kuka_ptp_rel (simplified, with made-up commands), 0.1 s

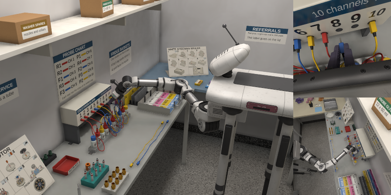R joints 52 104 -88 80 -96 62 33, 951 -111 1028, 61 0 -79, -1 -100 0, 11. Torso joints 598. Base. Camera 18 1495 1934, 34 -84 -43, -93 -38 0

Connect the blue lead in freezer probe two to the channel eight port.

PTP_REL {A1 -0.46, A2 -0.07, A3 -0.06, A4 -0.76, A5 0.07, A6 0.00, A7 -0.36}
GRIP(0.0)
